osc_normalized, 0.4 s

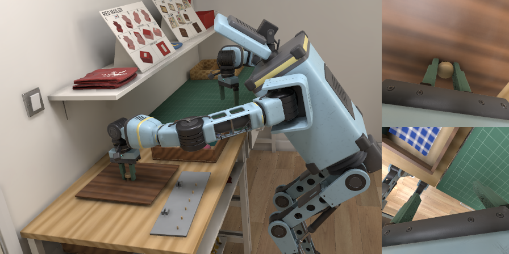R 367 -182 159, 1 1 -100, 71 -71 0, 110. L 669 367 28, 1 0 -100, 100 -3 1, 29. Base. Camera -38 1553 749, 31 -87 -37, -95 -29 -11

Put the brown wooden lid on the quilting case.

[0.000, 0.000, 0.000, 0.000, 0.000, 0.000, -1.00, -0.036, 0.001, 0.201, 0.000, 0.000, 0.000, 1.00, 0.000, 0.002, 0.000]
